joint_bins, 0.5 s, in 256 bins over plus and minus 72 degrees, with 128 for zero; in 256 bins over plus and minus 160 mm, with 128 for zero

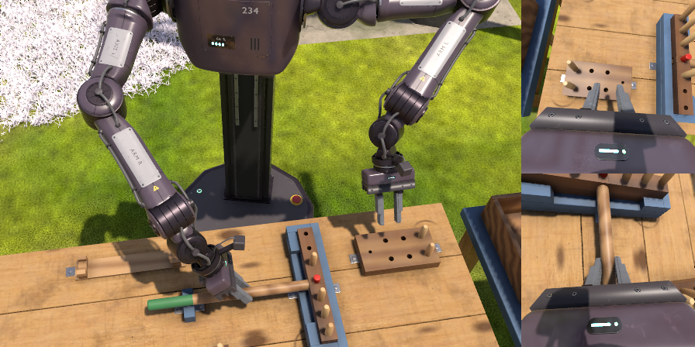R joints 76 9 -97 52 -46 17 -152, 612 76 42, 8 58 -81, 94 24 26, 23. L joints 40 101 -66 132 -34 -36 -56, 420 392 109, 57 16 -80, 27 -96 -1, 30. Torso joints 771. Camera 1174 151 1250, -60 -5 -80, -10 99 1

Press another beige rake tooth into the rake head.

128 128 128 128 128 128 128 0 127 148 110 121 157 147 108 69 129
